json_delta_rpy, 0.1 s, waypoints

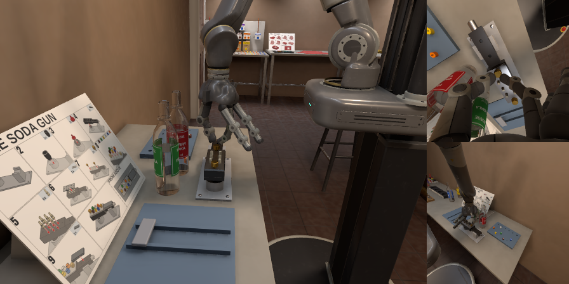R 421 90 134, 0 0 -100, -91 41 0, 7, tips 0 -16 176, 30 125 157, 0 14 178, -30 123 159. Base. Camera 298 879 451, 15 -91 -39, -98 -17 2

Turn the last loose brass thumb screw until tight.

{"arm": {"position": {"x": 0.2, "y": 0.2, "z": -0.6}, "rotation": {"roll": 0.2, "pitch": 0.0, "yaw": 27.4}, "grip": 0.05, "thumb": {"thumb_x": 0.0, "thumb_y": -0.2, "thumb_z": -0.5}, "index": {"index_x": 0.0, "index_y": -0.7, "index_z": 0.6}, "middle": {"middle_x": 0.0, "middle_y": 0.4, "middle_z": 0.3}, "ring": {"ring_x": 0.0, "ring_y": 2.7, "ring_z": -2.4}}, "base": {"forward": 0.2, "left": 0.0, "turn_left": 0.0}}
